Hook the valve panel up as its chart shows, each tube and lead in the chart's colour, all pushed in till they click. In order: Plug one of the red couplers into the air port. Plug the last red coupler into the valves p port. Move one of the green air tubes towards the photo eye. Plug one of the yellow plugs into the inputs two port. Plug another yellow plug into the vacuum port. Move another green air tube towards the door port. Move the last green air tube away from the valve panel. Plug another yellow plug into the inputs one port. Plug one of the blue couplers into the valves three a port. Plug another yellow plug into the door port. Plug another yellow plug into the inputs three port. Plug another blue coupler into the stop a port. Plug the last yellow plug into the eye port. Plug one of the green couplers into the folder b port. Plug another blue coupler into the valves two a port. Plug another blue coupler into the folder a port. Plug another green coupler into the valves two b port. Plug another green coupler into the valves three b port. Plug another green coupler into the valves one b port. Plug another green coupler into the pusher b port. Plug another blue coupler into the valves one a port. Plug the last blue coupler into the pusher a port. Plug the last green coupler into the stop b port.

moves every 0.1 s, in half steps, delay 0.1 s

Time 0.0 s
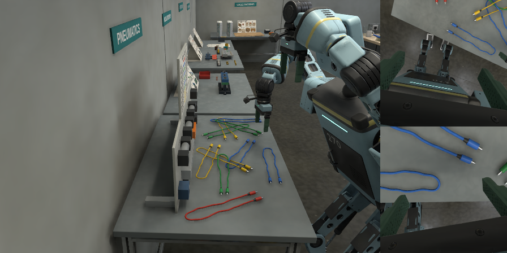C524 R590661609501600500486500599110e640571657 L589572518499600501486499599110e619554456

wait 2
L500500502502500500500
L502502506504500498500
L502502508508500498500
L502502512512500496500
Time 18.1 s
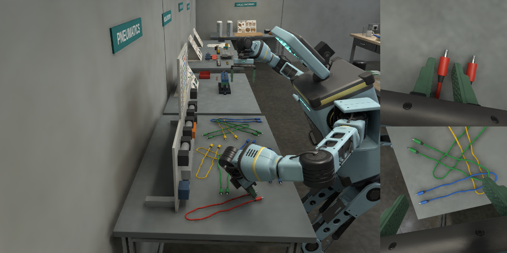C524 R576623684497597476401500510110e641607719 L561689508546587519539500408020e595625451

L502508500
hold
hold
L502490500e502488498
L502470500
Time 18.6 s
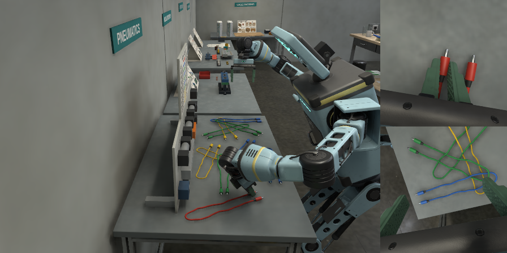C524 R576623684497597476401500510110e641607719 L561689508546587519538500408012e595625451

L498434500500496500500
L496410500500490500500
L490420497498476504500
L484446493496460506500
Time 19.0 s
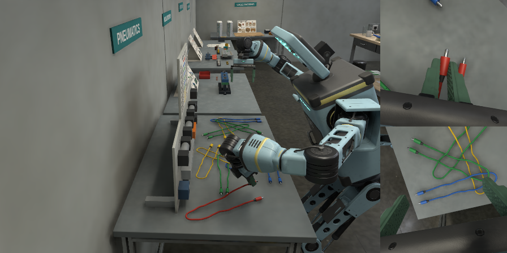C524 R576623684497597476401500510110e641607720 L560674508544587521544500410012e597620449

L475472489493442510500e535480474
L469490488487428513500e540484472
L465498486483422515500e537490476
L465500486479422513500e527492482
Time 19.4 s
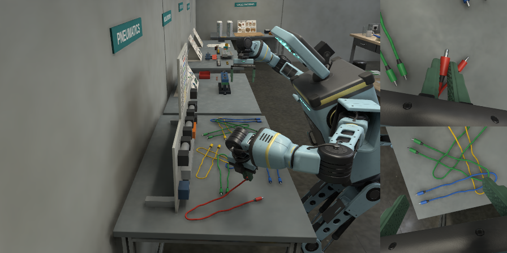C524 R576623684497597476401500510110e641607719 L555669506524592530580499440012e603616444

L467500486479420509500e516488491
L467500488480420505500
L465500486486420503500
L467504486494422498500
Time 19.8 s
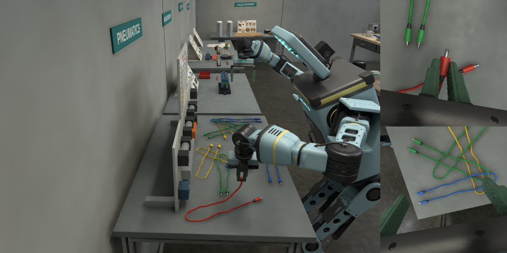C524 R576623684497597476401500510110e641607720 L547669503501597523600500495012e607614441

L465500486502422500500
L467498486508420504500
L467500486515420509500
L467500486519422515500e529502484
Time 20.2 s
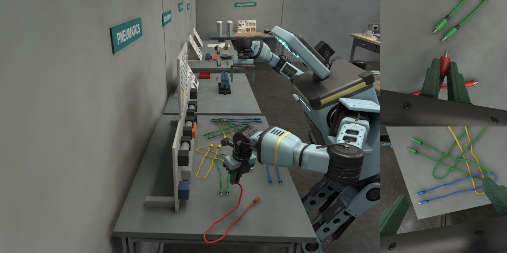C524 R576623684497597476401500510110e641607719 L540669500486597522585500553012e608615441

L467500486519422519500
L467498486517422521500
L465502488511424519500
L459502490507432518500
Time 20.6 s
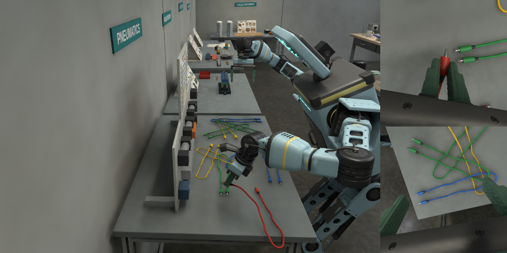C524 R576623684497597476401500510110e641607720 L532669496460590518541500591012e614616438

L448514493503448510500
L438526498502466504500e448500529
L432530500500482502500
L434522502
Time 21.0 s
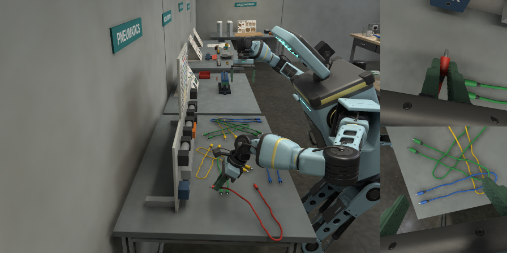C524 R576623684497597476401500510110e641607720 L520673496450587504508500600012e607617441

L452514503
L470508502
L486502501
hold
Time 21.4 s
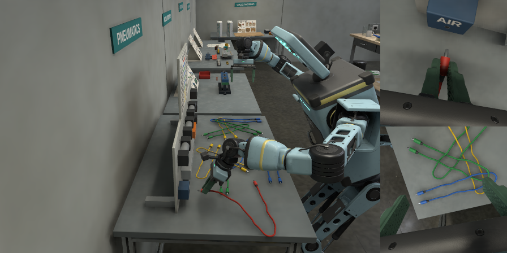C524 R576623684497597476401500510110e641607720 L511676496450586503507500600012e599618447

hold
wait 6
L480498495
L461498490
L466500494
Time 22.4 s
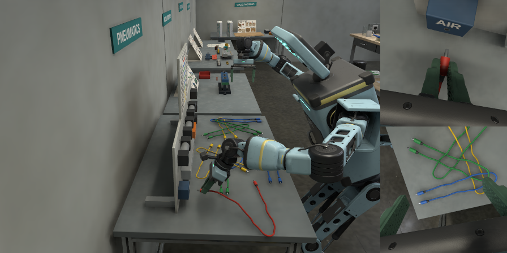C524 R576623684497597476401500510110e641607720 L509676496450586503507500600012e598618447

L478502497
L484502497500500500500
L484504499
L484502501
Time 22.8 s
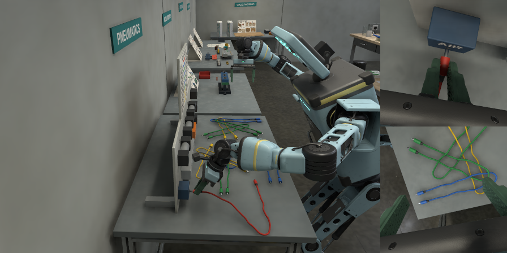C524 R576623684497597476401500510110e641607720 L503676495450586504507500600012e595619450

L482500499500500502500e490494509
L476500499500500504500
L472500500
L476500499500498504500
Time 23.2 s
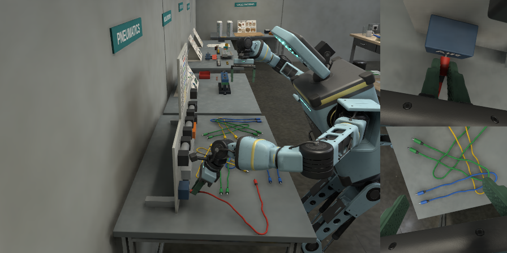C524 R576623684497597476401500510110e641607720 L500676495450586504508500600012e593618452

hold
hold
L494500496498500504500
L504498496498500502500
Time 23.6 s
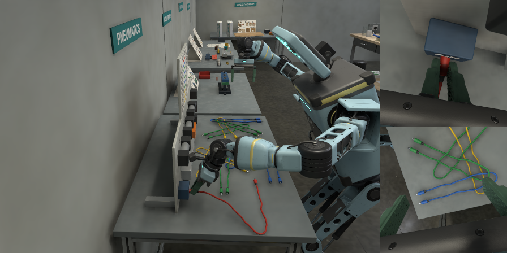C524 R576623684497597476401500510110e641607719 L500676495450587504507500600012e592618453

L504498498500500500500
hold
hold
hold
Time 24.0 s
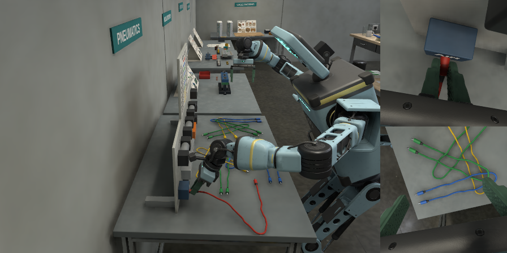C524 R575623684497597476401500510110e641607720 L500676495450587504508500600012e593618452

L504498498500500500514
hold
hold
hold
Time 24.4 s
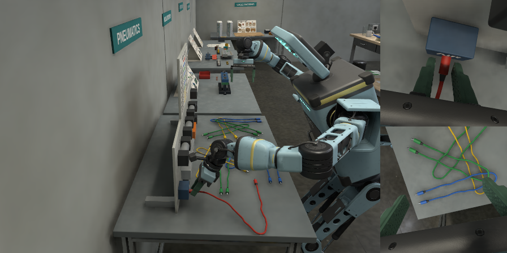C524 R576623684497597476401500510110e641607720 L501676495450587504508500600026e593618452

hold
L512494499
L528484500
L550462501500504500500
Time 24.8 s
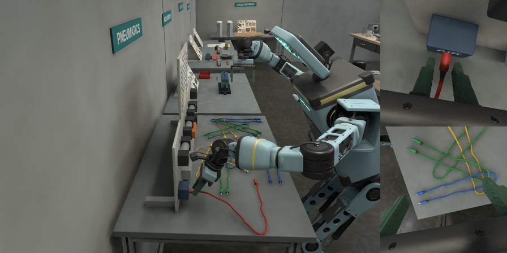C524 R575623684497597476401500510110e641607720 L502675495450587504508500600026e594618451

L568446506500512500500
L579456519500530500500
L584478535500548500500e556492463
L589494549500564500500e554496467
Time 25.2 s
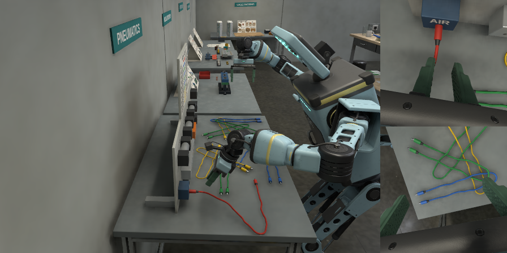C524 R576623684497597476401500510110e641607720 L518666497451586512524500597026e604616444

L595498556500576498500
L598500560500580498500
L598500560500580500500
L598502560500582500500
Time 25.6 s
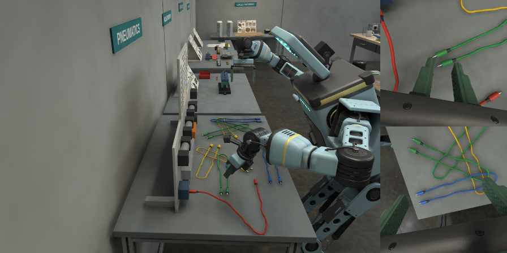C524 R576623684497597476401500510110e641607719 L538665509465587535571501570026e614616438

L598502560502582500500
L596508558502578498500
L589518555500572500500e486500507
L571538544500558500500
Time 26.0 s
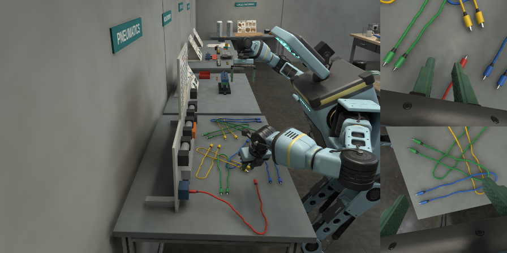C524 R576623684497597476401500510110e641607719 L559667522490587549598500519026e616617436

L548554531500540500500
L525550515500522498500
L510532503
L502516500
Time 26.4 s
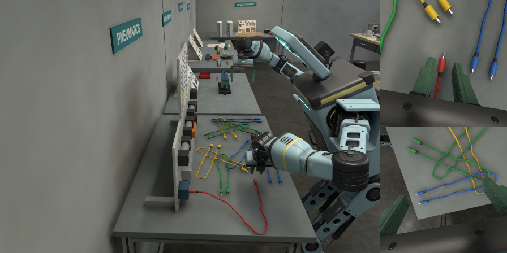C524 R576623684497597476401500510110e641607720 L568676527503587549600500493026e613619438

hold
hold
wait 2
L500506500500498500500
L500514500500496500500
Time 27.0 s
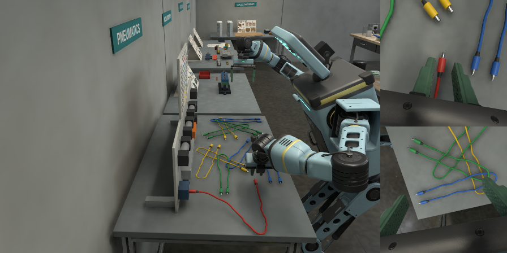C524 R576623684497597476401500510110e641607720 L568678527503587550600500494026e613620438

L502524500
L502534500502498500500
L500540500
L500538500
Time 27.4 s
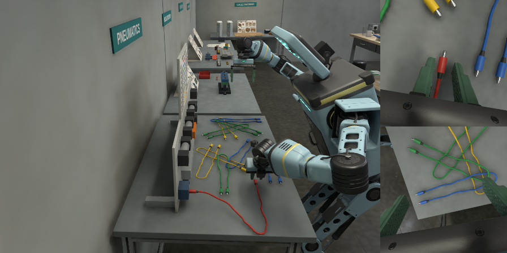C524 R576623684497597476401500510110e641607720 L568684527502586550600500496026e613622438

L500528500
L500518500
hold
L500502498
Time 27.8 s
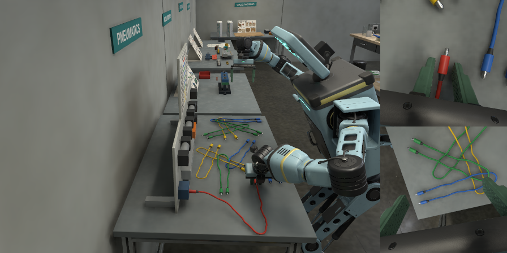C524 R576623684497597476401500510110e641607720 L568689527502586550600500496026e612624439

L500502498498500500474
hold
hold
hold
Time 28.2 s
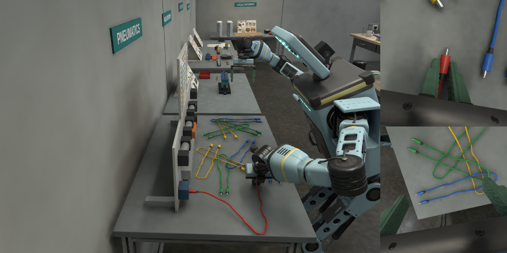C524 R576623684497597476401500510110e641607720 L568689527502587550600500496013e612624439

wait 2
L498484500
L498460500e504482496
L496430502500496500500e508472494
L492412500502490500500e512472493
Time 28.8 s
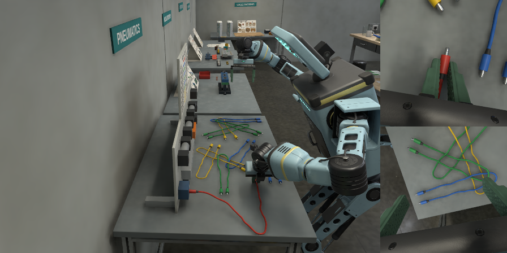C524 R576623684497597476401500510110e641607719 L568685527502587550600500496012e612622438

L478426501502474500500
L462454500500456500500
L444478501500438500500
L434494502502426500500
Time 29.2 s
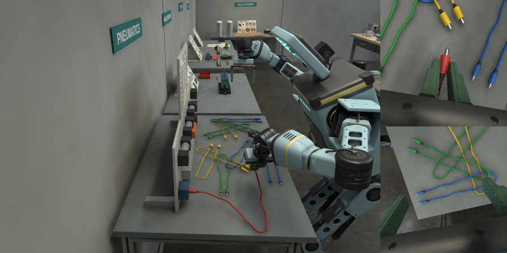C524 R576623684497597476401500510110e641607719 L563670527492587549599500515012e614618438

L430500500502422500500
L430500500500420500500e459492522
L430500500500418500500e450490529
L428500500500418500500e438492542
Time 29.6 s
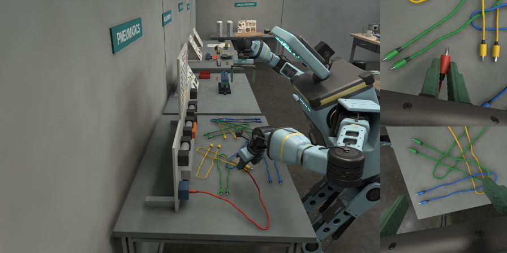C524 R576623684497597476401500510110e641607719 L548670527467586537574500567012e608617441

L428502500500422500500e433496550
L426504500500428500500e433498554
L424516500500444500500e437506558
L422524503500462502500e449510551
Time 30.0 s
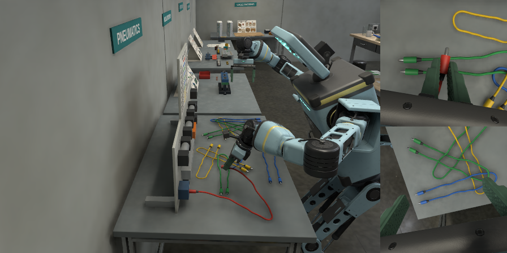C524 R576623684498597476401500510110e641607719 L530670527451586510520500598012e591616454

L424528504500480502500e460512542
L430526504e468512538
L448518501
L468508502
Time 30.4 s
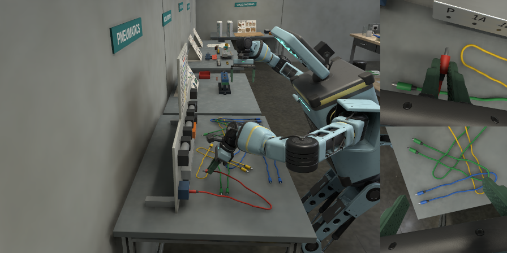C524 R576623684497597476401500510110e641607719 L516675528449586504507500600012e585618461

L486504501
hold
hold
hold
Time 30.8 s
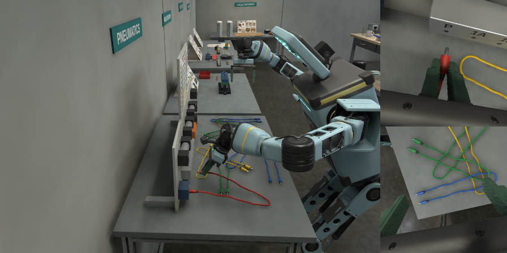C524 R576623684497597476401500510110e641607720 L512676528449586504508500600012e584619463

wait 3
L488498497
L476496493
L474498496500500498500
L478500497
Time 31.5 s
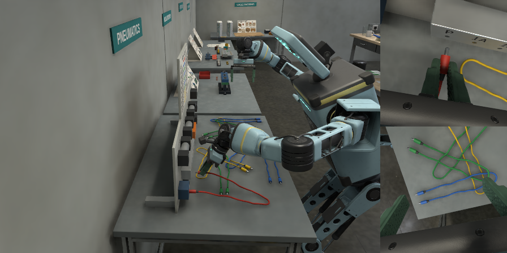C524 R576623684497597476401500510110e641607720 L509676528449586504508500600012e583619463

L482502499
L486502499
L486500501500500502500
L482498501
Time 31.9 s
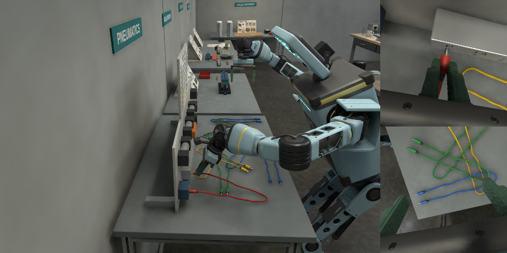C524 R576623684497597476401500510110e641607720 L505676527450586504508500600012e582619465

L476500501500498504500
L472500502500498506500
L476500499500500506500
L480500499
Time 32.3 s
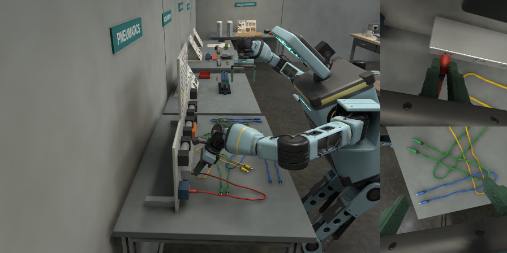C524 R576623684497597476401500510110e641607719 L503676528449586504507500600012e581620467

hold
hold
L492498498500500504500
L504498498500500500500
L506498500
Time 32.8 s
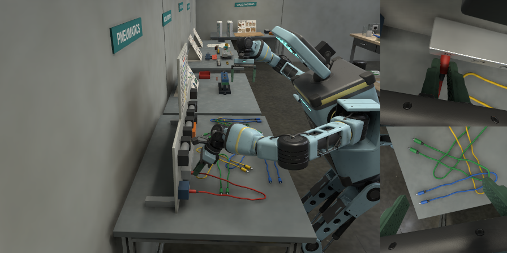C524 R576623684497597476401500510110e641607720 L503676528449586504507500600012e581620467

Le500492500
hold
L504498500
L504498500500500500514
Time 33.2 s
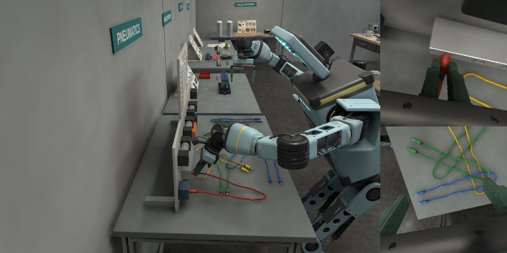C524 R575623684497597476401500510110e641607720 L503676528449586504507500600012e581619467

hold
hold
hold
L502500500
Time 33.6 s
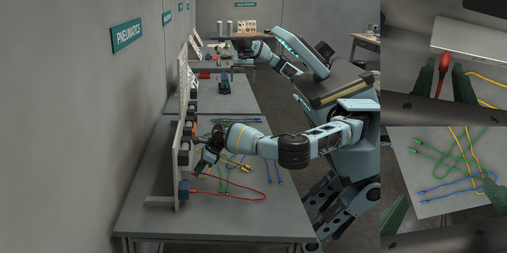C524 R576623684497597476401500510110e641607720 L504676527449586504507500600026e581619466

L512494499
L526484498
L544462501500506498500
L559446509500514496500
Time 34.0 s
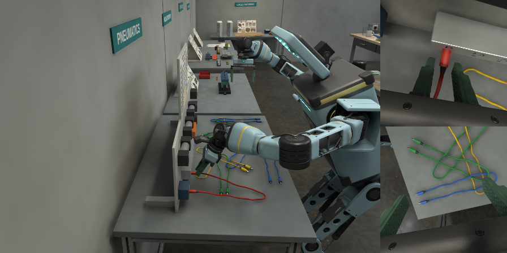C524 R576623684497597476401500510110e641607720 L506674527449586504507500600026e582618465

L554456525498530494500
L543480542498548492500
L531496556497564490500e498490502
L528500562495574488500
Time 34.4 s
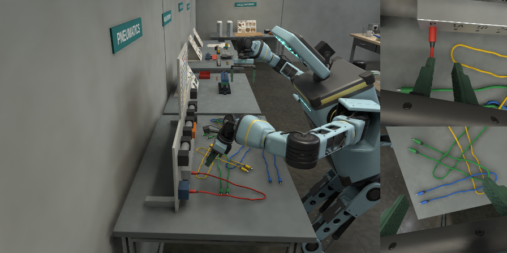C524 R576623684497597476401500510110e641607719 L517666532455588514529500596026e586614460

L526498567491578488500
L526498569491580490500
L526502569490580493500
L526504569488580495500e465500558
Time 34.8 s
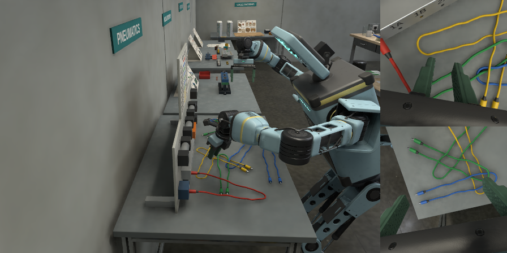C524 R576623684497597476401500510110e641607719 L524666546475592529577500564026e581614466

L526510567488576495500e466500564
L526520561488572497500e470506562
L521540547490556499500
L514554533494540500500
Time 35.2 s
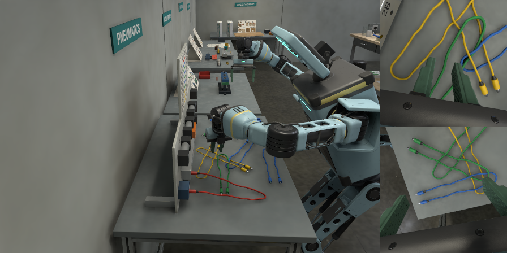C524 R576623684497597476401500510110e641607720 L529668561497596529599500512026e574615480

L507550518496522500500
L502534504
L498516500500500502500
L500506498
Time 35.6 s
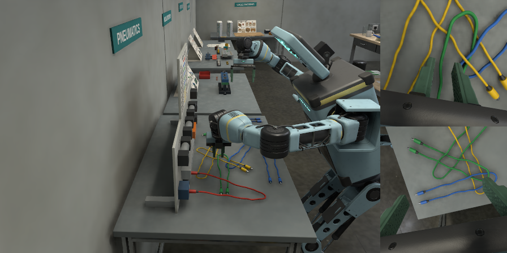C524 R576623684497597476401500510110e641607719 L531678565502597526600499492026e571620485

hold
L500500500
hold
hold
L500506500500492500492
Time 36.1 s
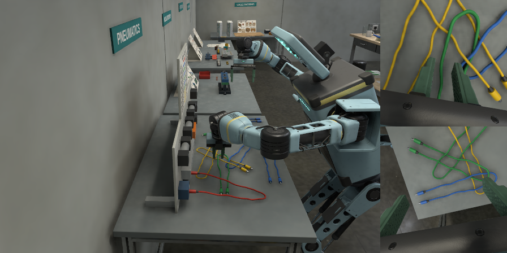C524 R576623684497597476401500510110e641607719 L531678565502597526600500493026e571620485

L498512502500486500500
L498524502500488500500
L500534502500492500500
L500540500e500514502
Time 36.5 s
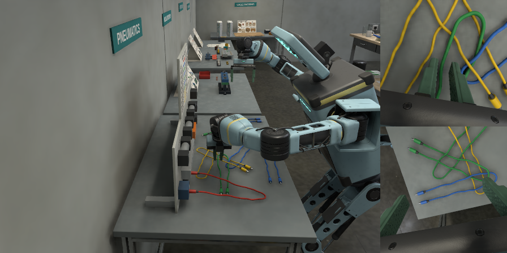C524 R576623684497597476401500510110e641607719 L531682566500597526600500501018e572621485

L500538500e500512504
L500528500
L500516500
L500508500
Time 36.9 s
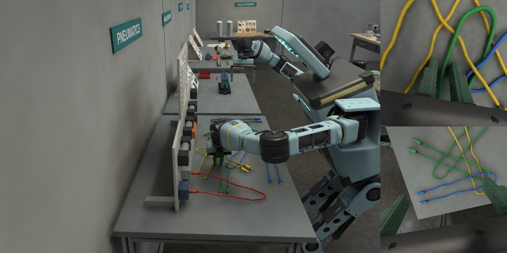C524 R576623684497597476401500510110e641607719 L531689566499597526600500502018e572624486

hold
L500502500500500500482
hold
hold
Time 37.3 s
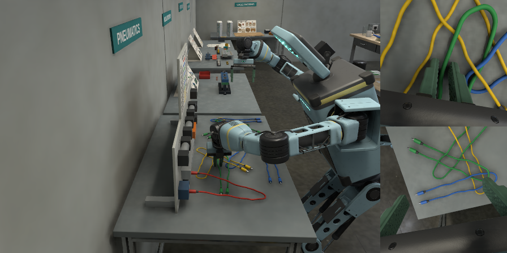C524 R576623684497597476401500510110e641607719 L531690566500597526600500501009e572625486

hold
hold
hold
L498488502
L498470508
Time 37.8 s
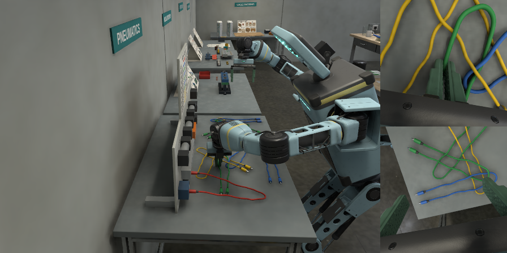C524 R576623684497597476401500510110e641607720 L531690566500597526600500502005e572625486

L501440516
L505414522
L505396524e495444514
L505390524e495440518
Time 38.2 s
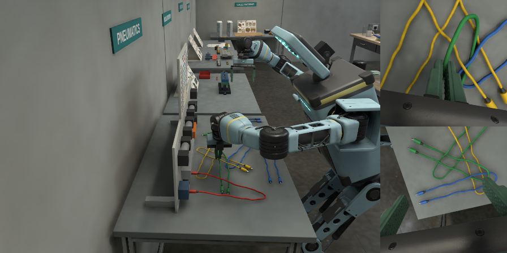C524 R576623684497597476401500510110e641607720 L532678568499597526600500502005e571620487

L505386518e501442512
L509384512e503444512
L508382504e506444508
L510384497e508446506
